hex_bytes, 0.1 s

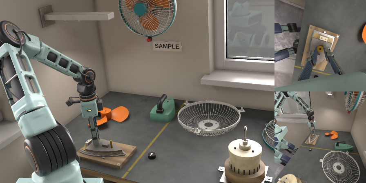R -255 719 1182, 0 100 0, -8 0 100, 25. Camera 793, -5 41 91, 99 11 0

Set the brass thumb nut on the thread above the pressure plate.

8097F7801800806AC5DC5
